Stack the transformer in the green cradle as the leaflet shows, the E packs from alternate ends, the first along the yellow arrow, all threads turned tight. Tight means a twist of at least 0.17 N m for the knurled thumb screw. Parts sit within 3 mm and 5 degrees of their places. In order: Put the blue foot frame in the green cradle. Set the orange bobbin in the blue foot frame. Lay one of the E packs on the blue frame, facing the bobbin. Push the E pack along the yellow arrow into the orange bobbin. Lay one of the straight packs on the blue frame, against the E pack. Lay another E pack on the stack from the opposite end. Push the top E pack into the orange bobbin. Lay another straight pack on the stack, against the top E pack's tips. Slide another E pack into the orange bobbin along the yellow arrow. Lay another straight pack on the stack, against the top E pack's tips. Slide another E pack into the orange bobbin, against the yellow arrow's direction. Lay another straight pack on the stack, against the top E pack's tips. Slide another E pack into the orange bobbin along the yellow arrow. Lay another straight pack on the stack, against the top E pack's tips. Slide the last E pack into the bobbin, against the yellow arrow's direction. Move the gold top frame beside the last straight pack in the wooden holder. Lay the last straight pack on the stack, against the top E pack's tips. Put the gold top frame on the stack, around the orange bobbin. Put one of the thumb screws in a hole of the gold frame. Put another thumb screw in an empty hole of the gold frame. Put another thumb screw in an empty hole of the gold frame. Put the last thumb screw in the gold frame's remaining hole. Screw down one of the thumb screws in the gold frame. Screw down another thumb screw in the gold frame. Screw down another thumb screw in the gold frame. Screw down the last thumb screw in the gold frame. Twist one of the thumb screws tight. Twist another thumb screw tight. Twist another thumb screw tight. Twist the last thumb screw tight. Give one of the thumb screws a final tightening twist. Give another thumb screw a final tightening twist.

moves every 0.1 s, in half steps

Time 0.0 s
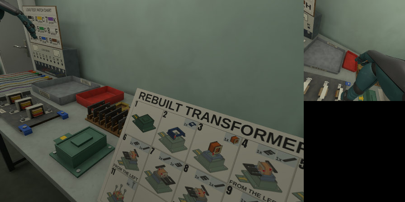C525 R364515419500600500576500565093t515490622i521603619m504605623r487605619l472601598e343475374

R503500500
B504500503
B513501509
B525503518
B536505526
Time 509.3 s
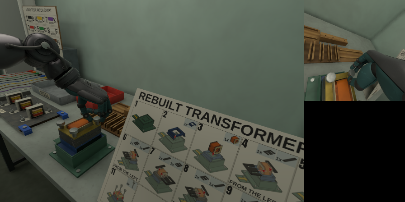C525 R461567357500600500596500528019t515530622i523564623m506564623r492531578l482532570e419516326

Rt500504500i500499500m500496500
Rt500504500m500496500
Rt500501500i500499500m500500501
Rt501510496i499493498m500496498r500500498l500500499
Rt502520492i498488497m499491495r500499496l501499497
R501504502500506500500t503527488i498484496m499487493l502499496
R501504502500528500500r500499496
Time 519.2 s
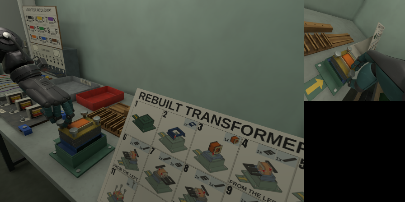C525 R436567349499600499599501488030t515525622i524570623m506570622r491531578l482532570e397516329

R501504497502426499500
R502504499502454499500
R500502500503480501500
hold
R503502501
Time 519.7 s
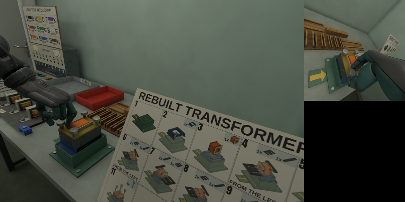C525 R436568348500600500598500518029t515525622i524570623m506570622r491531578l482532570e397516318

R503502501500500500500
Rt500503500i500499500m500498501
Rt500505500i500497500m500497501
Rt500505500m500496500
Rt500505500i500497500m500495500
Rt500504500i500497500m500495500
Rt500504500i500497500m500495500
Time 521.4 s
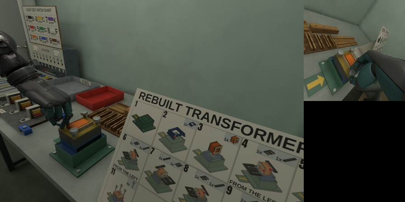C525 R436568349500600500599500487012t511534621i524562622m506561623r491530573l483531563e396517325

R503502505498564501500t506521492i499490498m500489496r500499496l501499496
R505502504500564500500t509523490i498490497m500487494r500499496l501500496
R505502504500564500500t512526489i497490497m499485493r500499496
R505504504498564501500t514526488m499484492r500499496
R507504503498564501500t516526488r500500496l500500498
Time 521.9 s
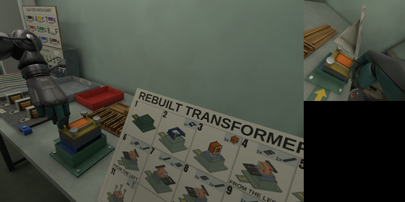C525 R437568349500600500574500433010t505535620i523559622m506561623r492528568l484530558e401517341

R506502501499566503500t518526488r500500496
R504502502499554503500t520526488l500501499
R505502504498526501500
Rt522524488i498489496r500500497
R508502505501502502500
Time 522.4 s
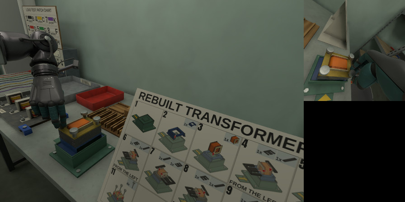C525 R436568349500600499551500414007t505537620i523560622m506559622r492528565l483531556e408517349

hold
hold
Rt513514496i499493499m500493497r500500499
Rt501501500i500499500m500499500r500500501l500500501
Rt500499500i500501500m500501500r500500501l500500501
Ri500502500r499500500l501500500
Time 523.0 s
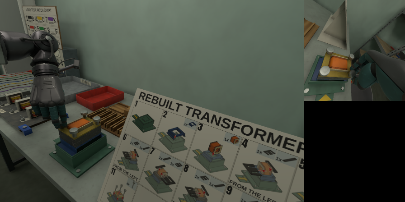C525 R437568349499600500550500413010t502536620i524561623m505560623r492528566l483531556e408517349

Rt503499500i500504500m500501499r500500499l500500499
Rt503499500i500502499
Rt503496500i500504500m500503499
Rt509490501i500508500m500508500r500501505l500500502
Rt512489501i500508501m501509500r500501506l500500506
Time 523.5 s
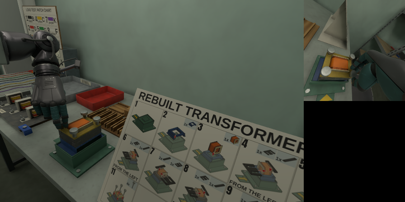C525 R437568349499600500550500413020t505530620i524566622m505565622r492528566l483531556e409517349

Rt511492502m501506501r500502509l499500508
Rt505498501m501501500r499502508l500500510
Rt501501501i500499500r499502506l499501509
R500498500500490500500t500502500m500499500r500501504l500501507
R499496498500468500500l500501502
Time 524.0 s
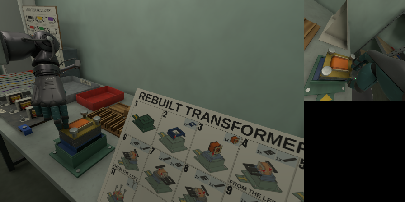C525 R437568349499600500553500415031t515524622i524571623m507570622r491531577l482532568e408517349

R498494497500442500500r500500501l500501502
R498494497500416500500
R499496498502398499500
R499500498502394499500l500500501
R501502497502404499500l500500501
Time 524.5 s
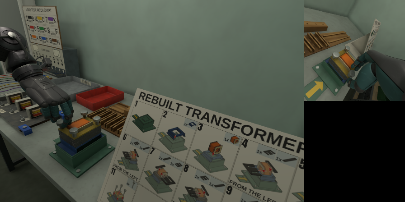C525 R437567349499600499598501479030t515525622i524570623m506570623r491531578l482532570e397516329

R502504499502426499500
R502504499502452499500
R503502501502478499500
R503502501
hold
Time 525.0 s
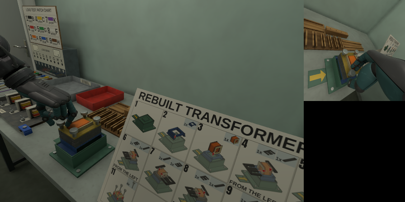C525 R437568348500600500598500518030t515525622i524570623m506570622r491531579l482532570e397516318

hold
Rt500502500i500497500m500498500
Rt500504500i500496500m500496500
Ri500496500
Rt500504500i500495500m500496500
Rt500504500i500495500m500496500
Ri500495499m500496500
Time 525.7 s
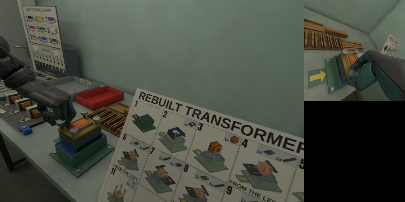C525 R437568348500600500598500518020t515530622i524564623m506565622r491531579l482532570e397517318

Rt500503500i500495499m500496500
Rt500499500i500499500m500496500
Ri500501500m500496500
Rt501508498i499498500m500497499r500500498
Rt502518494i498492498m499493496r500499496l501499497
Rt502517494l502499496
R501500502500512500500m499492496r500499496
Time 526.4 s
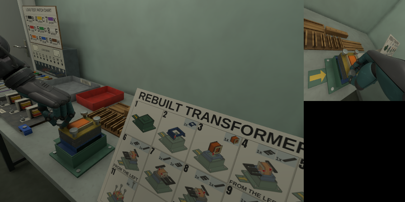C525 R437568348500600500598500518014t515533621i523563623m506561622r491531576l482531568e397517318

R501500502501538502500t502516494i499491498r500499496l502500496
R501500502499558503500r500499496l501499496
R502502503498564501500t504517493m500491496r500499496l501499496
R502502503498564501500t506520492i498490497m500490496r500499496l501499496
R502502503498564501500t508522491i498490497m500488495r500499496l501500497
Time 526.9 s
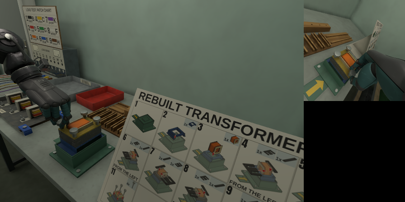C525 R436568349499600500595501469012t510534621i524560622m506561622r492529571l484530562e397517332

R505502504498564501500t510523490m500487494r500499496l500500497
R505502504498564501500t512523490i497491497r500499496
R505502504498564501500t515523490m499486494r500500496l500500498
R506502501500564500500
R504502500500552500500t519523490m498485493r500500497l500501499
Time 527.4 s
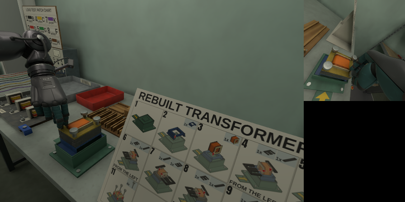C525 R437568349500600500560500420010t504535620i524558622m506561622r492528567l483530557e406517347

R504502502499526503500t521523489r500500497
hold
Rt522523489i498490497m500488494r500500497
R505502504500500500500
hold
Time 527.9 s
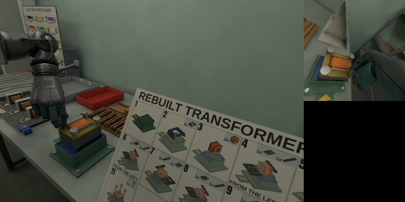C525 R437568349500600500551500414008t505536619i524560622m504560622r492528564l483531556e408517349

Ri497488496m501489495r500501498
Rt513513496i498493498m501494497r500500499
Rt501501500i500499500m500499500r500500501l500500501
Rt500499500i500501500m499500500l500500501
Ri500501500m499501500l501500500
Rt502499500i500501500r500500499l500500499
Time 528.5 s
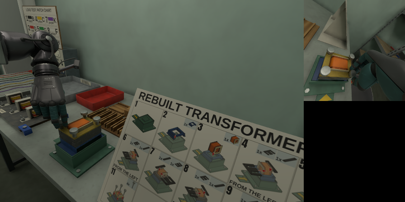C525 R437568349500600500550500414012t503534620i525561622m504562622r492528565l483531557e408517349

Rt502499500i500502500m500501500r500500499
Rt502496500i500505500m500504500
Rt507491501i500509500m501508500r500500504l500501504
Rt511490502m501510500r499502509l500500506
Rt509494502i499504501m502505501r499502509l500500507
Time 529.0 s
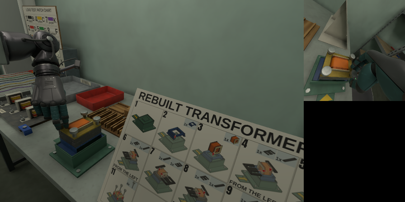C525 R437568349499600500550500414030t512525621i525570622m505571622r492529570l483531560e408517349

Rt505498501m501501500r499502508l500500510
Rm501498500r500502505l500501509
Rt501501500r500501504
Rl500501502
Rl500501502
R502500499500488500500
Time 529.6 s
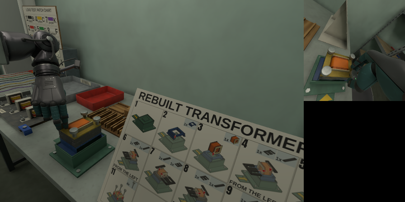C525 R437568349499600500550500414030t515525622i524570623m506570623r491531578l482532569e408517349

R499498498500460500500
R498498497500438500500
R497498495500432500500l500500501
R498498497502446499500
R500500500502474499500
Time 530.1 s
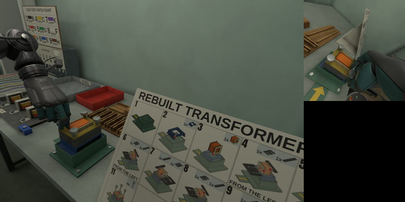C525 R436568348499600500585500448030t515525622i523570623m506570623r491531578l482532570e399517338

hold
Ri501499499
hold
Rt500502500i501493499m500498500
Rt500504500i501496500m500496500
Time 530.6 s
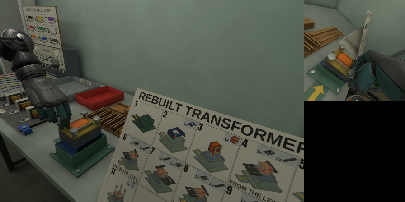C525 R436568348500600500586500450030t515525622i523570623m506569622r491531578l482532570e399517337

hold
Rt500504500i501496500m500496500
Rt500503500m500496500
Rt500503501i501495500m500496501
Rt500503500i501495499m500496500
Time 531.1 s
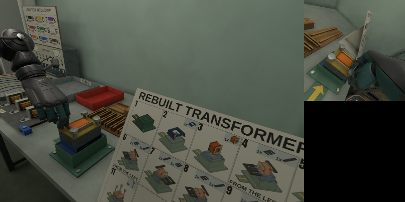C525 R436568348500600500586500450019t515530622i523566623m506563623r491531578l482532570e399517337

Rt500504500i501494499m500495500
Rt500500499m500495500
Ri501500500m500495500
Rt500505499i500499500m500499499
R503500505t501516495i499494499m500495497r500499497l501500498
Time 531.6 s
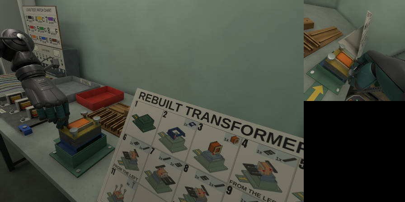C525 R436568348500600500586500450016t515530622i523564623m506558623r491531578l482532570e399517337

Rt503525490i499489497m500490494r500499496l501499496
Rt504526489i498486496m499487494l502499496
Rt504526489i498485496m499487494r500499496l501499496
Rt504525489r500499496l501499496
Rr500499496l501499496
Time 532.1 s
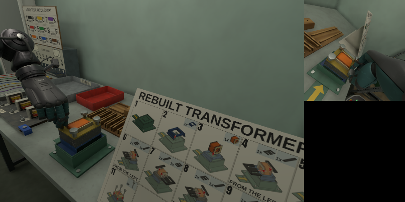C525 R436568348500600500587500450011t514534621i523563623m505557622r492530573l483531564e399517337

Rr500499496l501500496
R504500502500500500500r500499496l501500496
R504500502500508500500
R504500502500526500500i499485496r500499496l500500497
R504500502500532500500r500499496
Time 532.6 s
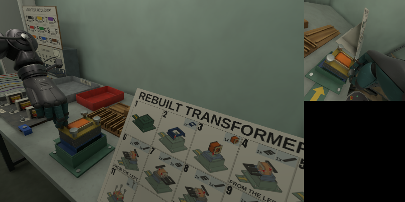C525 R436568348500600500580500440011t513534621i524563623m506558622r492528568l484531558e400517339

R504500502500520500500
Rt507525489r500500497
hold
hold
R502500503501522502500
R502500503501538502500t509525489r500501497
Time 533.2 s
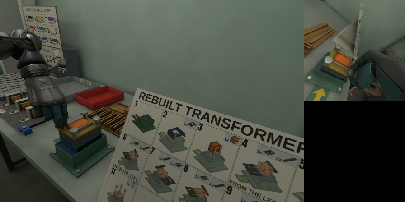C525 R436568348499600500576500435011t512534621i524562623m506558622r492528566l483531557e402517342

R504500502500526500500
hold
R504500502500504500500
Rt511525489i496485496
R504500502500506500500
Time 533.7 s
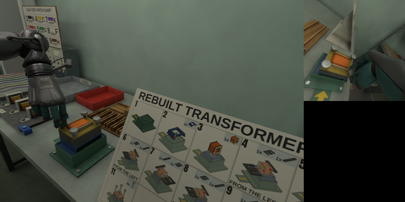C525 R436568348499600500565501424010t511535621i525562623m506558622r492529565l483531557e404517345

R504500502500522500500
R502500503500534500500t512525488
R502500503500526500500
hold
Rt515526488
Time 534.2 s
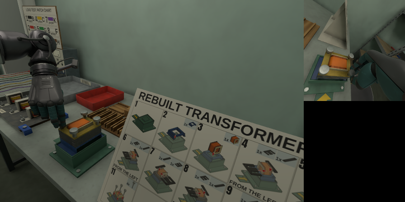C525 R436568348500600500551500414010t510535621i524561623m506558622r492529565l483531557e407517348

hold
Rt512520492i498489497m500490495
Rt504507498i499496499m500497499r500500499l501500500
Rt500499500i500501500m500501500r500500501l499500500
Rr499500500l500500501
Rt501499500i500501500r500500499l500500501
Rt501499500m500500499r500500499l501500500
Rt501497500i499503500m500502500
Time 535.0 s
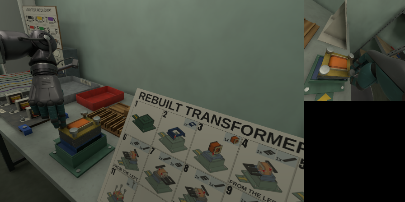C525 R436568349500600500551500414015t510532621i524564623m506561623r492529565l483531557e407517348

Rt503493500i499507500m500507500r500500503l500500504
Rt504492500i499512500m500511500r500501507l500500505
Rt504495500i500506499m500511499r499501505l499501510
Ri501500500m501504500r499500503l500501508
Rr499502507
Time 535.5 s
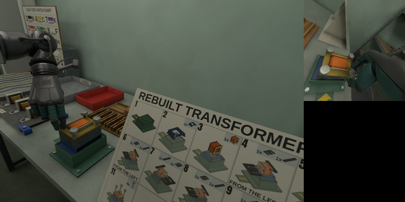C525 R436568349500600500550500414032t514525621i524572623m506572623r492529572l482531565e407517349

Rl500502504
Ri500499500m500499500r500501503l500501502
Rr500501502l500501502
Rt501500501l500500503
hold
R502498499
R502490499500498500500
R506478499500488500500
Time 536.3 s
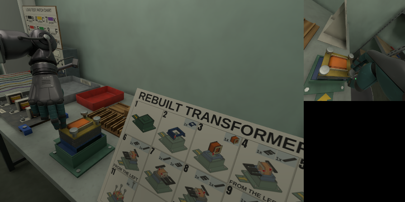C525 R436567349500600500551500414030t515525622i524570623m506570623r491532578l482532570e407516348

R520474490500458500500
R535474481500426500500
R548484471500406500500
R554498465500398500500
R545514470502408499500
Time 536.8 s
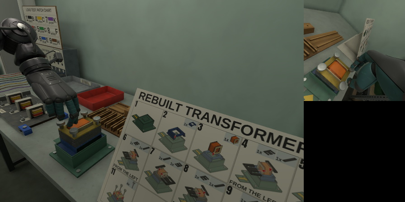C525 R446562343498600499594501467030t515525622i524570623m506570623r491532578l482532570e406512328

R532526480501428497500
R517528490501460497500
R505522497502486499500
R502514499
hold
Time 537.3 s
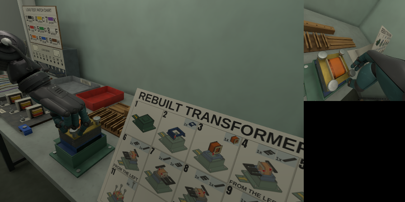C525 R450568340499600499600501501030t515525622i524570623m506570623r491532578l482532570e407517316

hold
hold
Rt500504500i500496500m500497500
Rt500506500i500495500m500495500
Ri500494500
Rt500506500i500494500m500495500
